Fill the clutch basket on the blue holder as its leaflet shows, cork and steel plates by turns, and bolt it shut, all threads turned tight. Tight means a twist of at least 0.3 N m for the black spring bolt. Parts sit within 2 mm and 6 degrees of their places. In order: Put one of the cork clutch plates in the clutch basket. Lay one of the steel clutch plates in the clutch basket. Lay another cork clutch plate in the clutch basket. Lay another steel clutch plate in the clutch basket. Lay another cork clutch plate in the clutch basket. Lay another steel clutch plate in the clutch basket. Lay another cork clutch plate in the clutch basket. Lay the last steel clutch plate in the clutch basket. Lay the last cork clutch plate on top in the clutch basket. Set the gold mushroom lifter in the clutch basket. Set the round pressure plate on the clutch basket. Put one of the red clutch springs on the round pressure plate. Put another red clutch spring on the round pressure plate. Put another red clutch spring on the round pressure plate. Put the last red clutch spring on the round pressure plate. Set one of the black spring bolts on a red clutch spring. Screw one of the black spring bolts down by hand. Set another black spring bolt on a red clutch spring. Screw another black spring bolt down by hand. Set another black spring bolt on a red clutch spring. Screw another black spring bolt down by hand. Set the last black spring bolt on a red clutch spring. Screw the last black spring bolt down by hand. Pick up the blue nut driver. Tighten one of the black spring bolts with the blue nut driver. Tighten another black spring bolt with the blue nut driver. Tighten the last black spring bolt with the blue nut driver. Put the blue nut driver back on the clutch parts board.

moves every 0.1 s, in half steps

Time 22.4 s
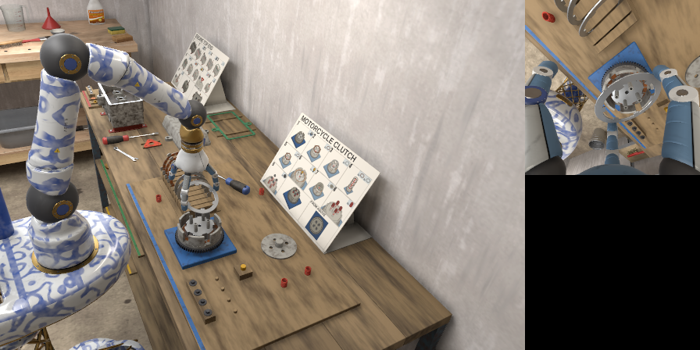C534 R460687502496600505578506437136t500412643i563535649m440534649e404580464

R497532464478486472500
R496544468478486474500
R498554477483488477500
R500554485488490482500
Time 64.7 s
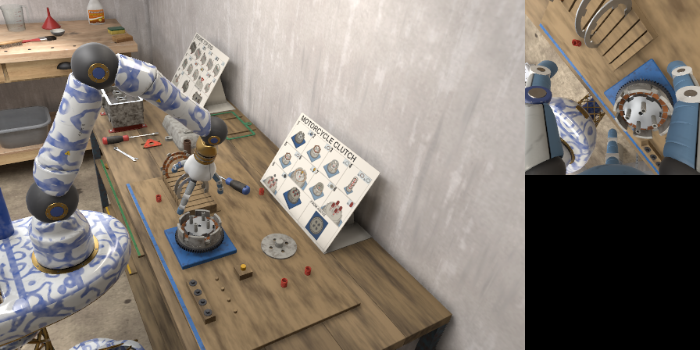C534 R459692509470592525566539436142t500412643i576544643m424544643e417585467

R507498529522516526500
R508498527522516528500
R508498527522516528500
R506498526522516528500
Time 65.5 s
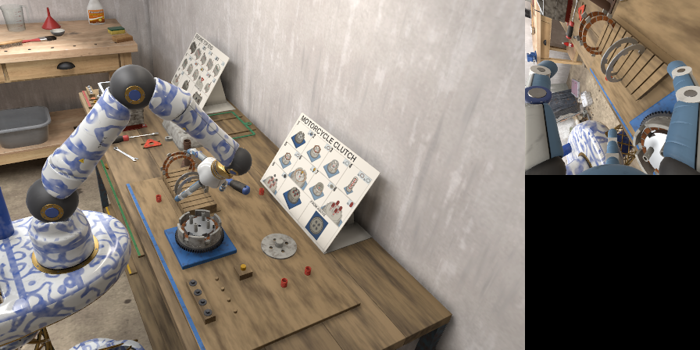C534 R462690522449563559527577442142t500412643i576544643m424544643e436595467

R506504524522518526500
R504506524522516528500
R506508526522516528500
R501520529520516526500
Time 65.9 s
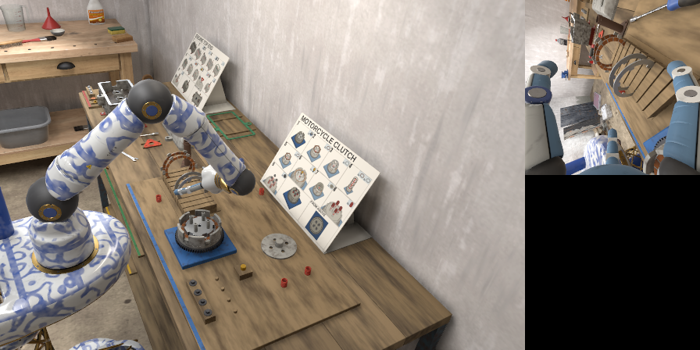C534 R463691528446542573504588453142t500412643i576544643m424544643e445602466

R493538535517514521500
R484552537511510515500
R478556538
R477544533502502500500
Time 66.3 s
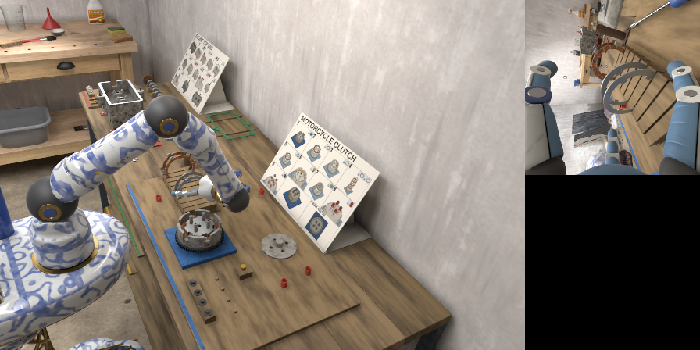C534 R460702536447532579494591459142t500412643i576544643m424544643e453612468

R480528530
R484512521
R491504510
R498500501500500500500
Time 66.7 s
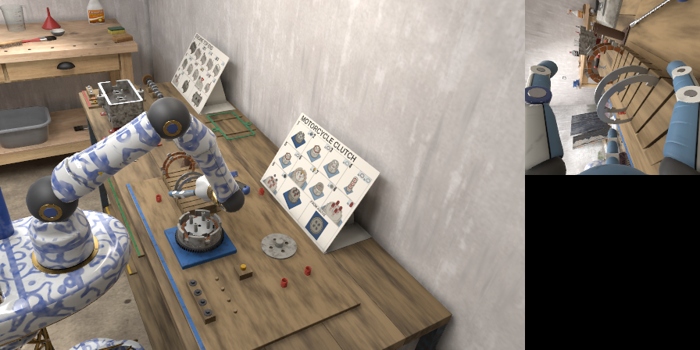C534 R457704539448531579494591460142t500412643i576544643m424544643e454614470

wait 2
Ri496498502m503498501
Ri495497503m505497503
Ri495497503m505497503
Ri495497502m506497502
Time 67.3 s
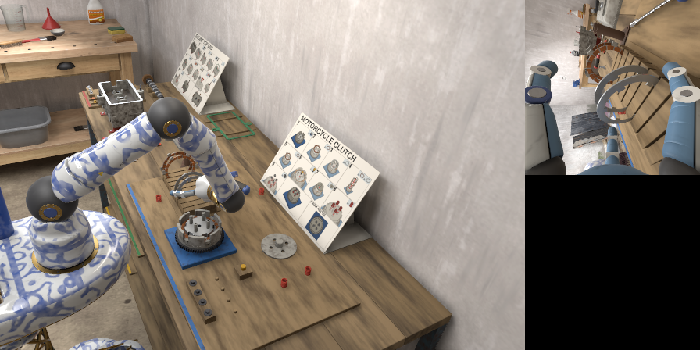C534 R457704539448531579494591460142t500412643i572541646m428542646e454614470

Ri494497502m506497502
Ri494497502m506497502
Ri494497502m506497502
Ri494496502m506496502
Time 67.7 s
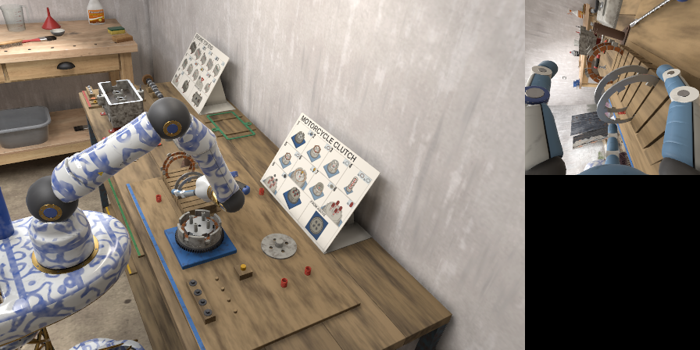C534 R457704539448531579494591460142t500412643i565538648m435538648e454614470

Ri494496502m506496502
Ri494496502m506496502
Ri494497501m506497501
Ri494498501m506497501
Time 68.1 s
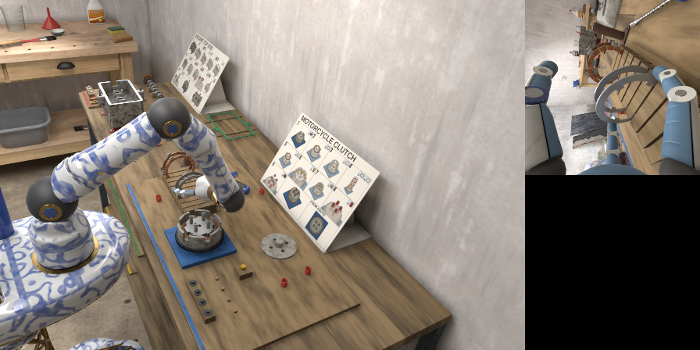C534 R457704539448531579494591460137t500412643i562535649m438535649e454614470

R500496500m505498501
R500476500
R500454500m505499501
R500440500497498497500
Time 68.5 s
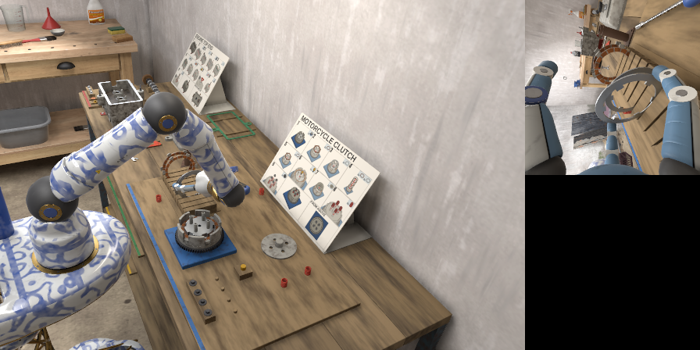C534 R457698539448532579494591459137t500412643i562535649m438534649e451611469

R500436498494494492500
R500442494488490482500
R500452492483488477500
R500460492480486474500
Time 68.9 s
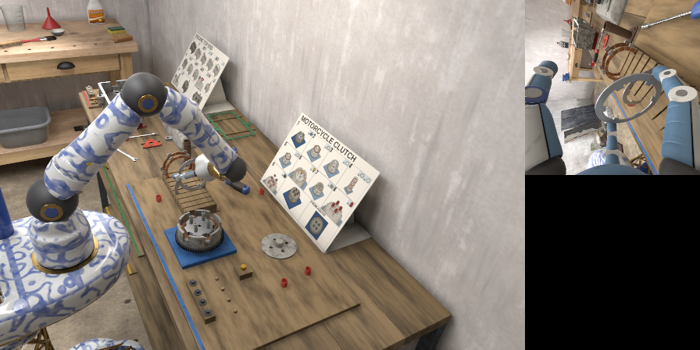C534 R457687538447546571509586451137t500412643i562535649m438534649e441600469

R501462490478486472500
R502466486478486472500
R500472484478486472500
R500480477478486474500
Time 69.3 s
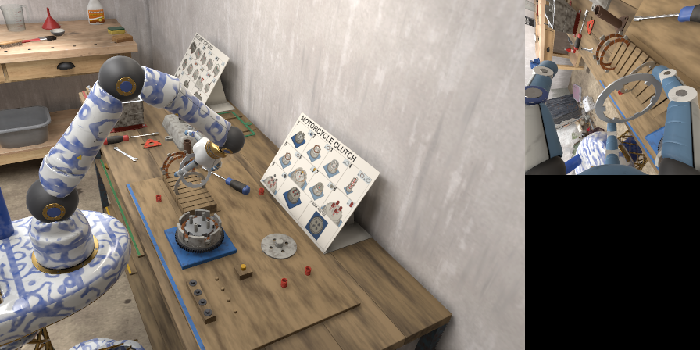C534 R457682535452565559529575441137t500412643i562535649m438534649e430591469

R499486471478486474500
R501494465480486472500
R500502461480484472500
R501506455478484474500
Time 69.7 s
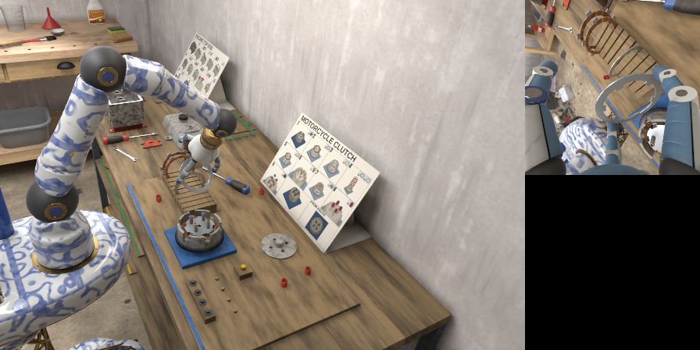C534 R457681527461581543548558435137t500412643i562535649m438534649e421586468

R501508455478486474500
R500510452478486472500
R500510452478486472500
R500512452478486474500
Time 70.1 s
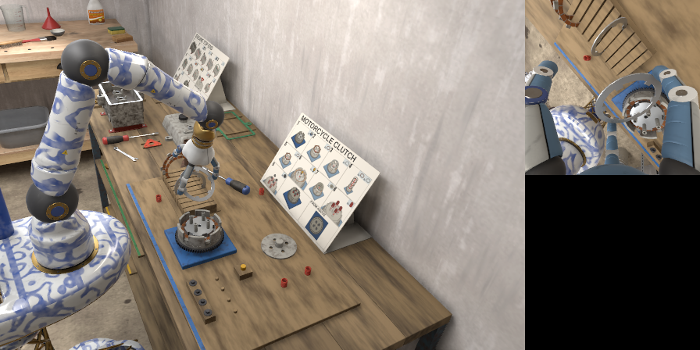C534 R458684515476594524567534433137t500412643i562535649m438534649e413583466

R502512453476486473500
R502512451476486471500
R502512451478486472500
R502514451478486472500
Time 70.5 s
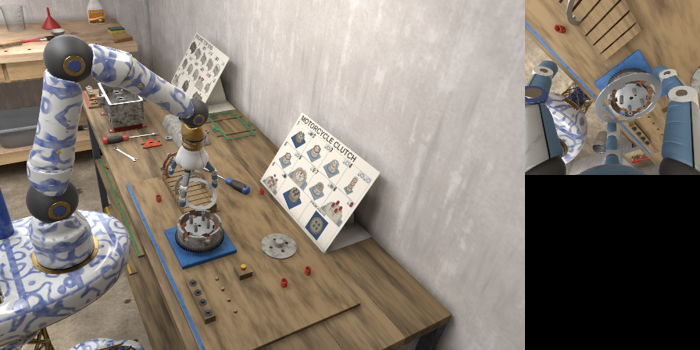C534 R459687504494600507577509437137t500412643i562535649m438534649e406580463

R502518451478486474500
R501530455478486474500
R502546461480486474500
R502554476483488477500
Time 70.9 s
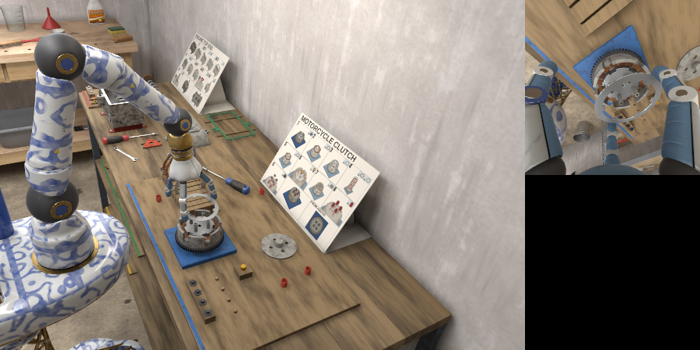C534 R460695495513599493583485446137t500412643i562535649m438534649e402579462

R499552487488492482500
R499534496492496492500
R499512498
hold
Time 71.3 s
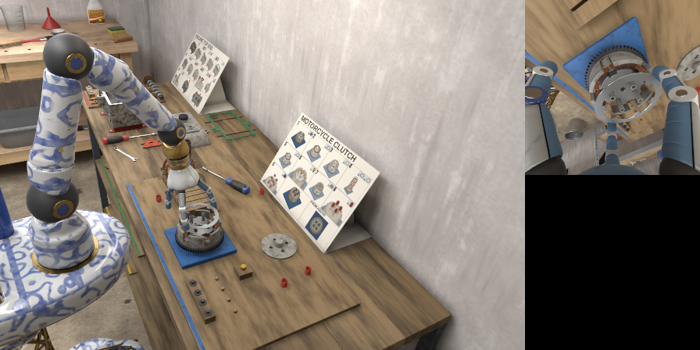C534 R460701493519597488583478449137t500412643i562535649m438534649e404580466

hold
R500508500
R500518500
R500522502498500500500
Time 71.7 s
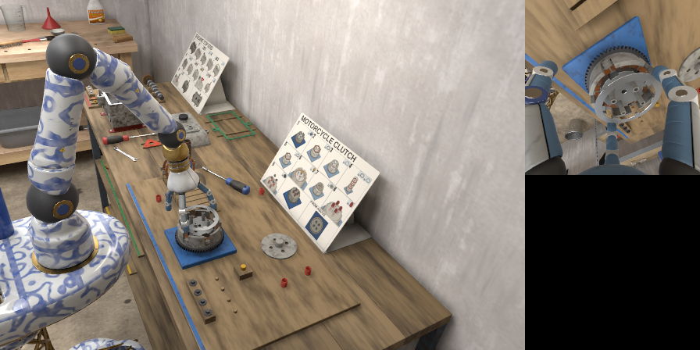C534 R460703493519597488583478449137t500412643i562535649m438534649e405581467

R500520502
R500518500
R500518498
R500516498
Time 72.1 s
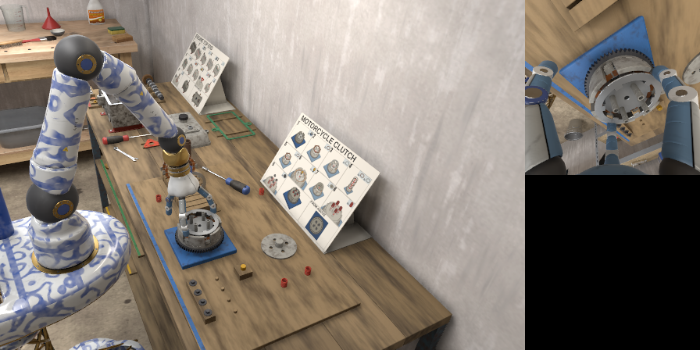C534 R460707494519597487583477449137t500412643i562535649m438534649e408582470

R500514498
R500512498
R502512500
R500508500
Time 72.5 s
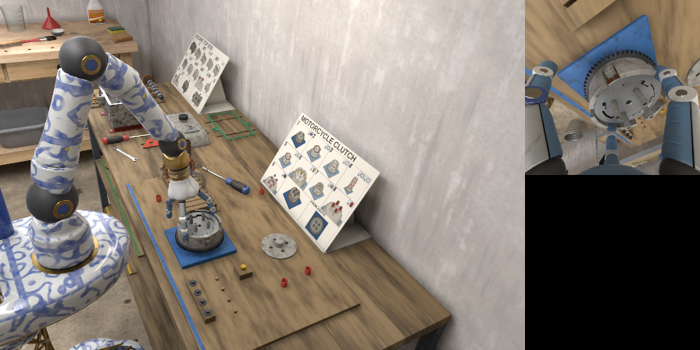C534 R460710493519597487583477449137t500412643i562534649m438533649e409583472

hold
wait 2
Ri497500501m503500501
Ri501500500m500501500
Rt500499500m499501500
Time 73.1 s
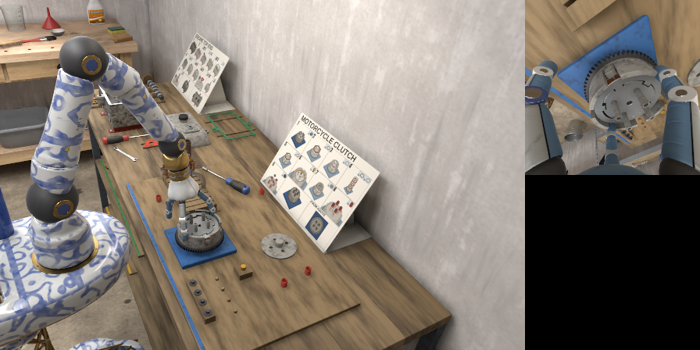C534 R460710493519597487583477449137t500412643i562534649m438533649e409583472

Rt500498500i501501500m498501500
Rt500497499i502502500
Rt500497498m497502500
Rt500496497i510507496m489508495
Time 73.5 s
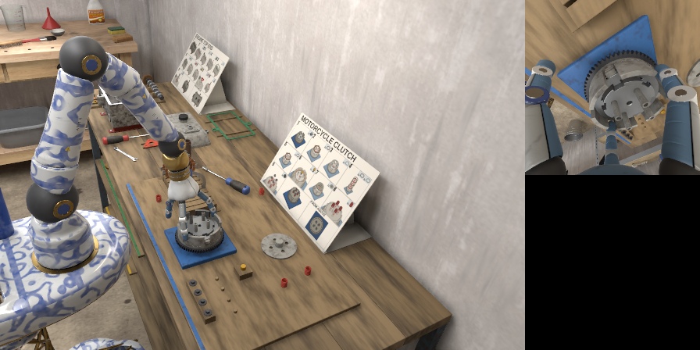C534 R460710493519597487583477449142t500409642i565535649m436534649e409583472

Rt500493495i518512489m481514489
Rt500496497i520514487m479516486
Rt500499499i512508492m486511490
Ri504503497m496503497
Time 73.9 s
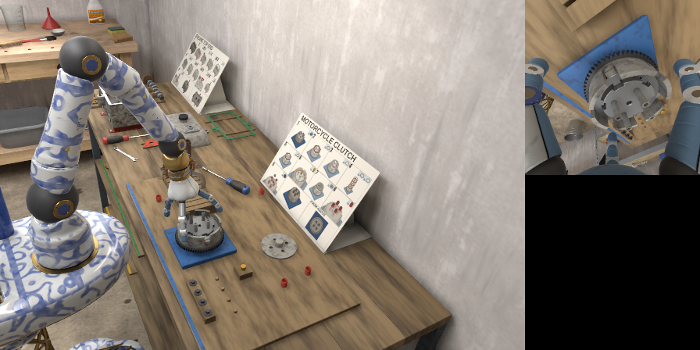C534 R460710493519597487583477449142t500404638i583548638m416548638e409583472

Rt500502501i499499501m502499501
hold
Rm502498502
Rm501499501
hold
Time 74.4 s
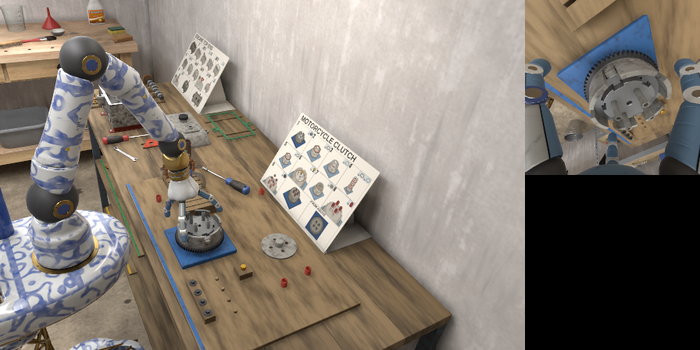C534 R460710493519597487583477449142t500406639i582547639m418547639e409583472

R500488500
R500468500
R500466500
R500482500
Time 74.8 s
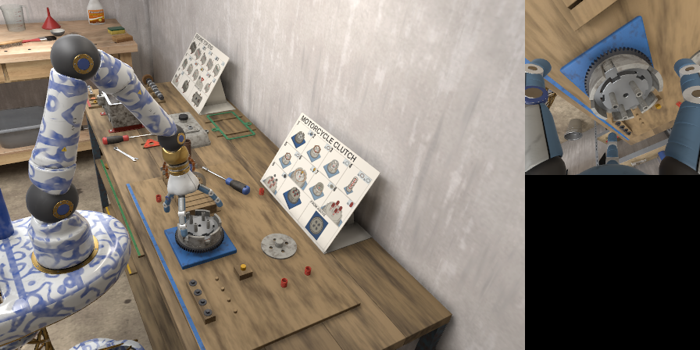C534 R460705493519597487583477450142t500406639i582547639m418547639e407582469

R500496500500500502500
hold
hold
hold
R500496500
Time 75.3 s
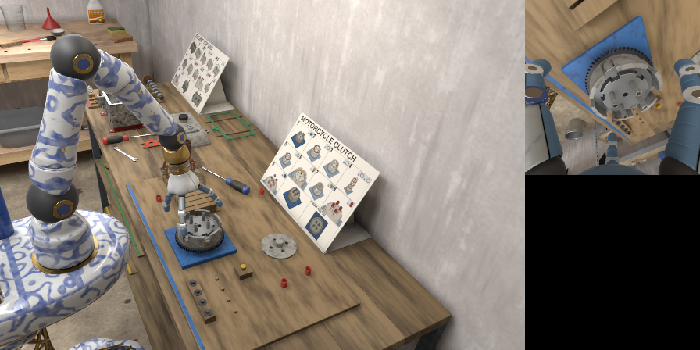C534 R460705494518597487583478450142t500406639i582547639m418547639e407582469

R500490500
R498474508
R495458519503502503500
R487458544512506509500
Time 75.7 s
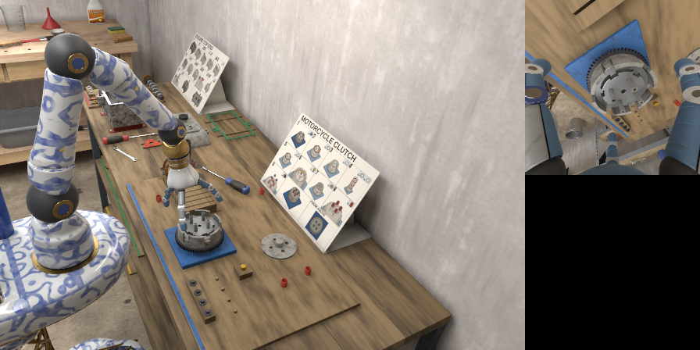C534 R459701495518598487583478450142t500406639i582547639m418547639e404580466

R481466567518512517500
R478476579523516524500
R477482581525516525500
R480484577526516525500
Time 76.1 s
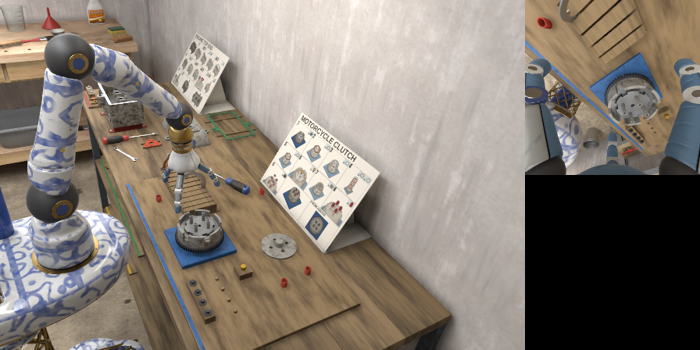C534 R454694511503600502579499439142t500406639i582547639m418547639e405581467

R480484577526516525500
R480484577526516525500
R480484577527516523500
R481486576529516524500
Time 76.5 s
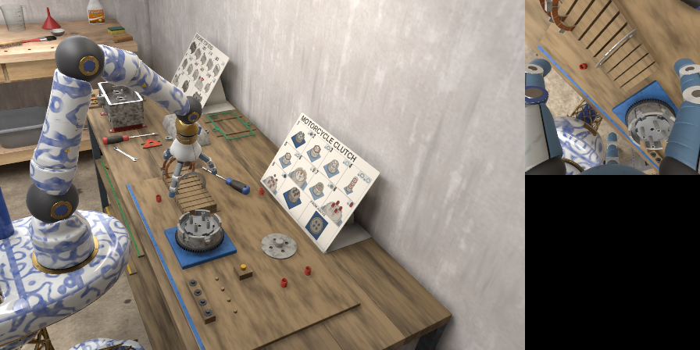C534 R450690528487597521570524432142t500406639i582547639m418547639e409582470

R481488574528516526500
R481488574526516525500
R483488574526516525500
R481488574526518525500
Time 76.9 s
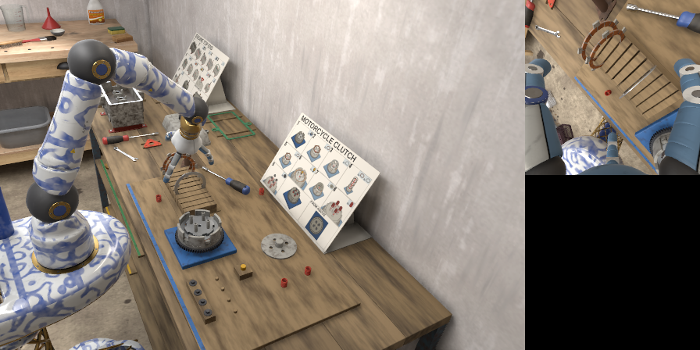C534 R446687544474588541555548432142t500406639i582547639m418547639e415585472

R483490572527518523500
R482496572527516523500
R480508569527514523500
R483538558518512517500
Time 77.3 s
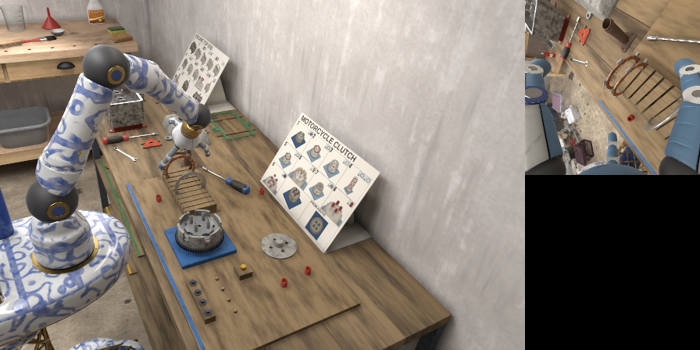C534 R442686560466573559538568437142t500406639i582547639m418547639e421588475

R485566542510508509500
R486576531
R485570525
R486552523
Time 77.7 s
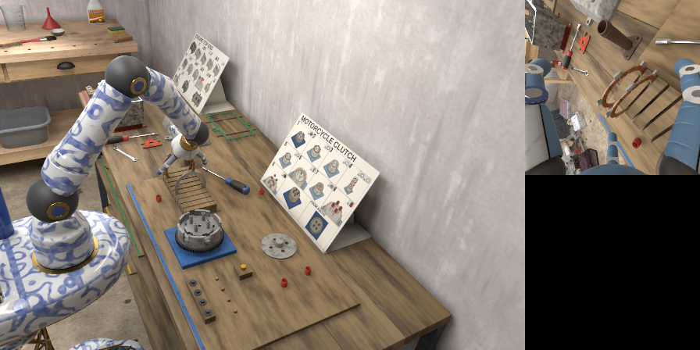C534 R439700568466570563533572439142t500406639i582547639m418547639e430596482

R487534519
R493516513
hold
hold
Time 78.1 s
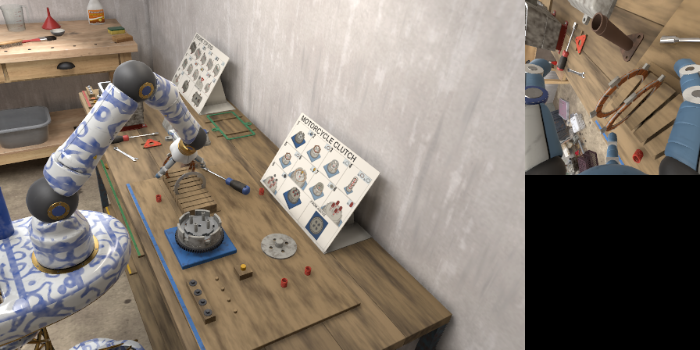C534 R437704571466570563533572439142t500406639i582547639m418547639e432599485

hold
Ri494497504m506497504
Ri492495505m508495505
Ri492495505m508495505
Ri491495504m508495504
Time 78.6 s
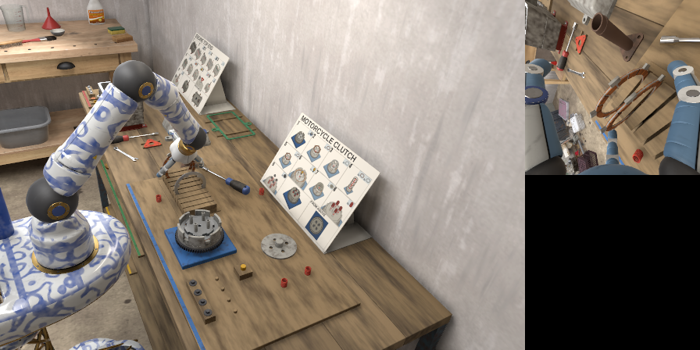C534 R437704571466570563533572439142t500406639i575543643m425543643e432599484

Ri491495504m509495504
Ri491495504m509495504
Ri491495503m509495503
Ri491496503m509496503
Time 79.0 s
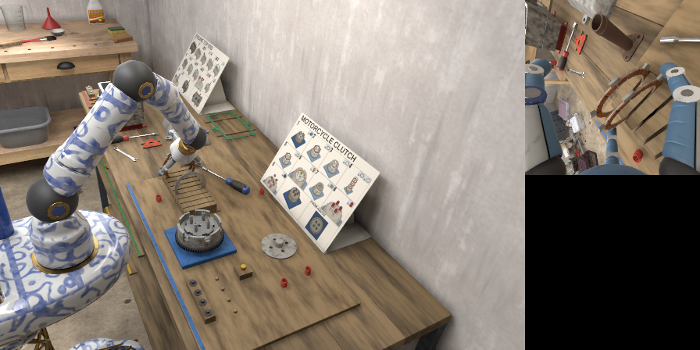C534 R437704571466570563533572439142t500406639i570538646m430539646e432599484

Ri491497503m509497503
hold
hold
R500476500
R500452500
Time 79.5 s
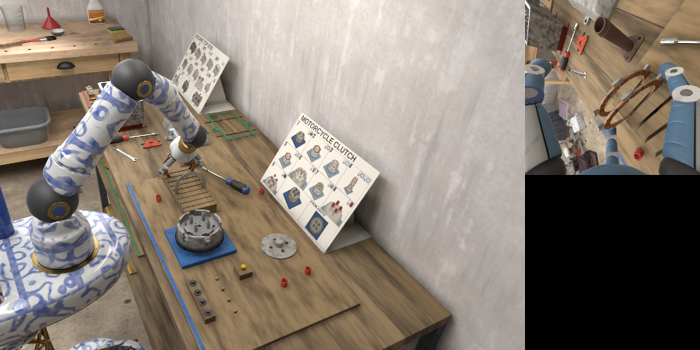C534 R437701571466570563533572439142t500406639i569538647m430538646e431598484

R498430500499498498500
R499420498495496497500
R499408496492492492500
R501406488488488489500
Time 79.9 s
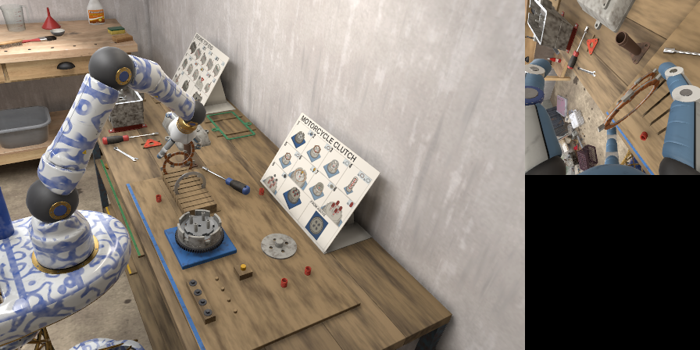C534 R437686570466573560537569438142t500406639i569538647m430538646e421590480

R509426463483484485500
R520458437478480480500
R529486419476478479500
R532504409476478479500
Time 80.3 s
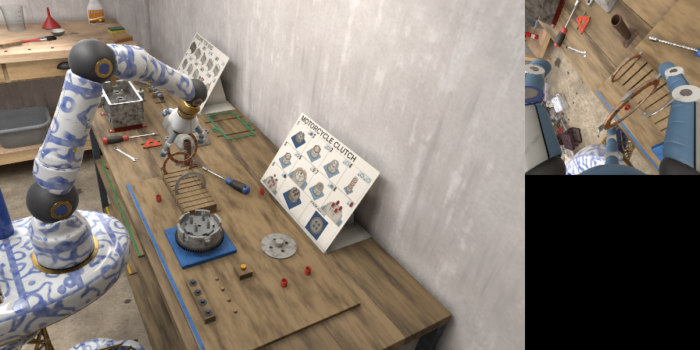C534 R440676558470584545554554435142t500406639i569538647m430538646e413585475

R531512405478480480500
R531514403480482480500
R532516401482484483500
R534516399483484485500
